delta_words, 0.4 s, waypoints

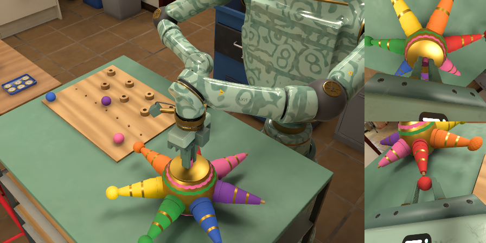R 27 779 869, -8 53 -84, -100 -1 9, 31. L 6 687 651, -2 100 0, 56 1 83, 16. Base. Camera 1700, -1 65 76, 100 2 0

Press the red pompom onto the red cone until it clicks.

R left 2 near 18 tipaway 0 close 10 L down 9 away 1 cw 1 close 16 B500500500
